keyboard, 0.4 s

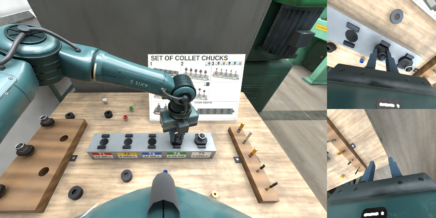R 479 338 169, 1 100 0, 97 -1 -25, 39. L 48 417 288, 0 100 0, 97 0 26, 24. Base. Head 0 44. Camera 507, 0 69 72, 100 0 0

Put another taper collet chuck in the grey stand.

L> f2 z13
